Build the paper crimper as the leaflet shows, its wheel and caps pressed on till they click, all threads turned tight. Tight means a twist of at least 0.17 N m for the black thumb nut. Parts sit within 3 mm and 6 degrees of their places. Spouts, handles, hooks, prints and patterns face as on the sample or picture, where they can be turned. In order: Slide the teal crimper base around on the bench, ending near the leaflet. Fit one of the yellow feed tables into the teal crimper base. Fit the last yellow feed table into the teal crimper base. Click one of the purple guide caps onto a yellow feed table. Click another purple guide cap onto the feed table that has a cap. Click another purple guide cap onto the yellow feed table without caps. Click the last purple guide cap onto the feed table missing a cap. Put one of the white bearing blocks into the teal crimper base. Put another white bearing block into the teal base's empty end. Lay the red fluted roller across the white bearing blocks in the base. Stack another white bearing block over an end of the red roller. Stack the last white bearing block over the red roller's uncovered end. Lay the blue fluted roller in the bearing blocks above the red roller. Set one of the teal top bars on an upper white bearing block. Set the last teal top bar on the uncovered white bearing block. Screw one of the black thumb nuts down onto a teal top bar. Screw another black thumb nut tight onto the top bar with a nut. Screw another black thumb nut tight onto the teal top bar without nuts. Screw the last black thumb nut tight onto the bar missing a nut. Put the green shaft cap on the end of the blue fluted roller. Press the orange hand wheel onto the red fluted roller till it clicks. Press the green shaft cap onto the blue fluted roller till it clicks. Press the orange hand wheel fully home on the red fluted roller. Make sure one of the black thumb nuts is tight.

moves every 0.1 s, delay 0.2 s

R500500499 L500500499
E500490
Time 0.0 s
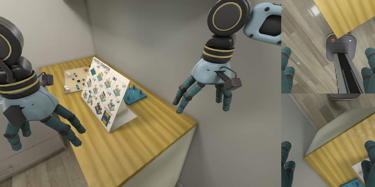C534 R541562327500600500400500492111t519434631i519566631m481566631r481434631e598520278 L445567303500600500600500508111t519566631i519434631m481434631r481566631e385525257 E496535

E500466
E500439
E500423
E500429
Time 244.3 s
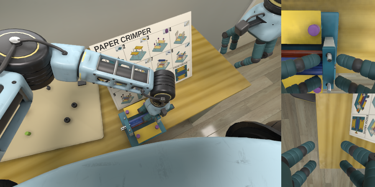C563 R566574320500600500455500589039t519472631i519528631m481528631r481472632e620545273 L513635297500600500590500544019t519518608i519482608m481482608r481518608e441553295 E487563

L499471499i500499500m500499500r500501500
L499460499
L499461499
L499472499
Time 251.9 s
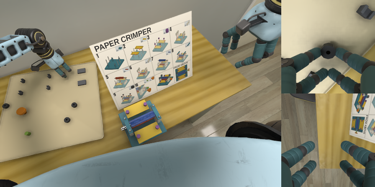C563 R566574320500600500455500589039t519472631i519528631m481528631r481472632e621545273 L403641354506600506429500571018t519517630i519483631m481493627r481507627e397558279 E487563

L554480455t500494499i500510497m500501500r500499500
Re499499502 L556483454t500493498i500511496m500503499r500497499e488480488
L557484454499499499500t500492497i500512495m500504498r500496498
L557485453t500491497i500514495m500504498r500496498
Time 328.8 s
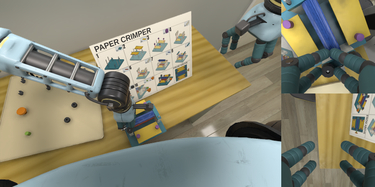C563 R566574320500600500455500589039t519472631i519528631m481528631r481472632e620545273 L487626289508600499497500400000t519509627i519495626m481483630r481517630e416534289 E487563

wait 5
Lt500501500i500499500m500512495r500487495
Lt500506502i500493503m500505498r500494498
Lt500511503i500485504m500498500r500503500
Lt500512504i500484505m500495501r500506501
Lt500508502i500488503m500495501r500506501
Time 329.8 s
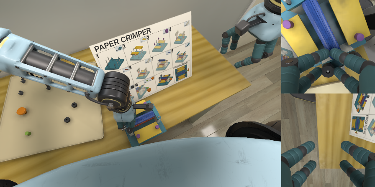C563 R566574320500600500455500589039t519472631i519528631m481528631r481472632e620545273 L487626289508600499497500400001t519511628i519494626m481482630r481517630e416534289 E487563

hold
Lm500498500r500501500
hold
L499499499500497500500
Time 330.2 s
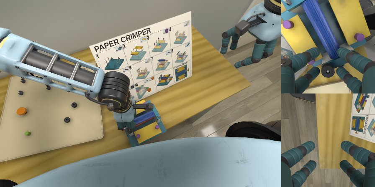C563 R566574320500600500455500589039t519472631i519528631m481528631r481472632e620545273 L487626289508600499497500400028t519522631i519478631m481477631r481523631e416534289 E487563

L499498500500492500500
L499498501500486500500t500495500i500505500m500505500r500495500
L499499501500483500500
L499500501501483500500t500495500i500505500m500505500r500495500
L499501501501486500500t500498500i500501500m500502500r500498500
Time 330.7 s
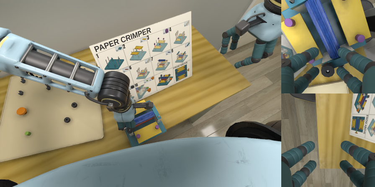C563 R566574320500600500455500589039t519472631i519528631m481528631r481472632e620545273 L487626289508600500501499400028t519523631i519478631m481477631r481522631e416534289 E487563

L500501499500498500500t500497499i500504498m500505498r500495498
L500501497500515500500t500494497i500509496m500511496r500489496
L500500495500524500500t500491496i500515494m500516494r500484494
L500500496500520499500
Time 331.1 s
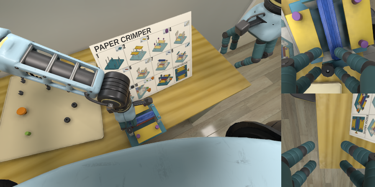C563 R566574320500600500455500589039t519472631i519528631m481528631r481472632e620545273 L487626290508600501518500402017t519517631i519483631m481481631r481518631e416534289 E487563

Li500507497r500485494
Li500502499
Lt500502501i500498501m500511496r500489496
Lt500507503i500490504m500503499r500497499
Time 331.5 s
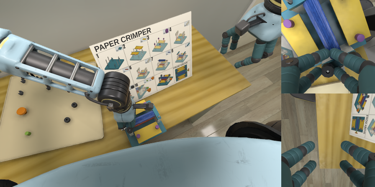C563 R566574320500600500455500589039t519472631i519528631m481528631r481472632e620545273 L487626289508600499498500400000t519509627i519495626m481482630r481517631e416534289 E487563

Lt500505502i500493503m500505498r500495498
Lt500499500i500501500m500512496r500488496
Lt500494497i500508496m500515494r500484494
hold
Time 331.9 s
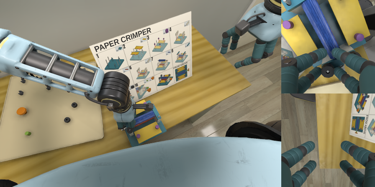C563 R566574320500600500455500589039t519472631i519528631m481528631r481472632e620545273 L487626289509600499496500400006t519513629i519491628m481482631r481518631e415535289 E487563

Lt500497499i500505498r500485494
hold
Li500501500
hold
hold
